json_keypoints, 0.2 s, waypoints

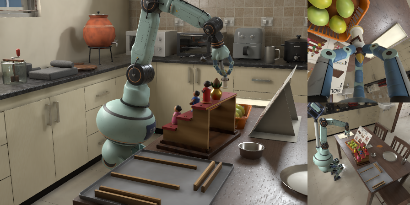R 420 17 972, 21 31 -93, -9 95 30, 18, tips 0 -16 147, 15 9 146, -15 9 147. Base. Camera 709 -1805 1261, -34 91 -24, 94 34 -1
{"arm": {"points": [395.7, -21.1, 1083.2, 422.1, -1.4, 966.3, 418.7, 34.8, 977.8], "thumb": [0.0, -15.7, 146.7], "index": [15.3, 8.6, 145.7], "middle": [-15.4, 9.4, 147.0]}, "base": [0.0, 0.0, 0.000]}

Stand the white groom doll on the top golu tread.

{"arm": {"points": [393.1, -52.4, 1101.5, 425.6, -36.0, 986.6, 430.1, -13.9, 993.4], "thumb": [0.0, -6.8, 142.7], "index": [5.6, 3.8, 141.0], "middle": [-3.3, 1.6, 141.0]}, "base": [0.0, -0.2, 0.000]}
